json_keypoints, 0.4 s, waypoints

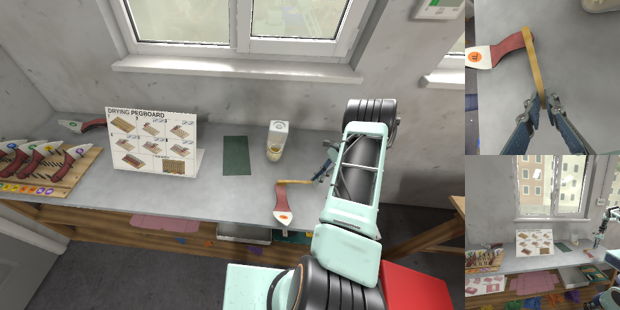R 513 -184 43, -23 41 -88, 97 4 -23, 13. Base. Head 6 49. Camera -2 143 763, 66 7 -75, 10 -99 0
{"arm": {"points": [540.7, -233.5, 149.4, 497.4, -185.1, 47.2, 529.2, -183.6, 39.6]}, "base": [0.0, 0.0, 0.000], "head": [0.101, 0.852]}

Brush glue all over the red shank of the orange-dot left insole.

{"arm": {"points": [527.3, -228.1, 159.5, 489.5, -179.7, 55.4, 518.1, -178.4, 49.7]}, "head": [0.098, 0.850]}
